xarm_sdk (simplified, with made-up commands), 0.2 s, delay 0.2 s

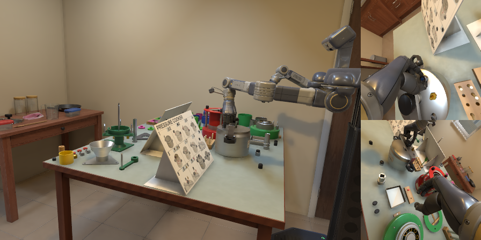R 370 -340 290, 0 0 -100, 79 62 0, 25, tips 15 27 124, 23 67 126, 6 67 125, -10 40 66, -21 39 59. L 578 68 180, 7 -25 -97, 25 -93 26, 11, tips 15 -27 125, 15 -63 126, 7 -44 74, -10 -40 66, -21 -39 59. Base. Camera 369 1457 493, 32 -92 -21, -94 -33 4
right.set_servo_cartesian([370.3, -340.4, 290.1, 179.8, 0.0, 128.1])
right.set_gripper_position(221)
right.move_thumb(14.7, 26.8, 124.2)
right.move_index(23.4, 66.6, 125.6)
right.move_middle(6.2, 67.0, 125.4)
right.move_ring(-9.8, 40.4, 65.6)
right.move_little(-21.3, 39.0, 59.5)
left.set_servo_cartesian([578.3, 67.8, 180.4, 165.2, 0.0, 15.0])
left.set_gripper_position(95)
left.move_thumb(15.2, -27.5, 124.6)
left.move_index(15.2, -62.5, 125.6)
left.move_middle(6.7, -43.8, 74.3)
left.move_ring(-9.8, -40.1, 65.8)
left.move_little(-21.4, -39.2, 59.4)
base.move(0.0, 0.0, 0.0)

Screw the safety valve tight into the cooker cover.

right.set_servo_cartesian([370.4, -340.5, 290.1, 179.8, 0.0, 128.1])
right.set_gripper_position(224)
right.move_thumb(14.9, 26.6, 124.2)
right.move_index(23.5, 66.7, 125.7)
right.move_middle(6.1, 67.1, 125.4)
right.move_ring(-9.9, 40.5, 65.6)
right.move_little(-21.5, 39.0, 59.8)
left.set_servo_cartesian([581.0, 67.4, 180.7, 165.1, 0.0, -29.3])
left.set_gripper_position(0)
left.move_thumb(15.5, -37.5, 122.4)
left.move_index(16.4, -54.8, 123.2)
left.move_middle(6.7, -44.0, 68.9)
left.move_ring(-9.8, -40.0, 60.7)
left.move_little(-20.4, -39.7, 55.6)
